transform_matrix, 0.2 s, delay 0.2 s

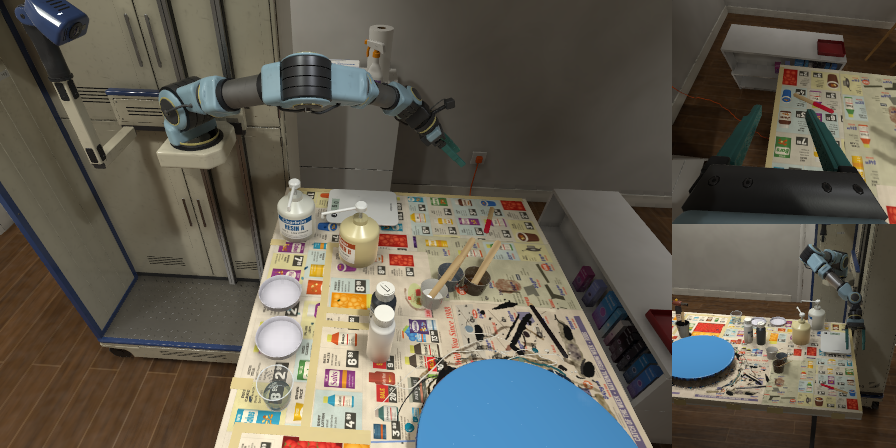R 918 -54 171, 74 5 -67, 4 -100 -3, 65. Camera 607 -1076 764, -4 75 -66, 100 6 1
matrix: 0.671 0.035 0.740 0.918 0.001 -0.999 0.047 -0.054 0.741 -0.031 -0.671 0.171; gripper: 0.065

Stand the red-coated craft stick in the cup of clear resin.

matrix: 0.645 -0.092 0.759 0.995 -0.037 -0.995 -0.089 -0.089 0.764 0.029 -0.645 0.112; gripper: 0.061
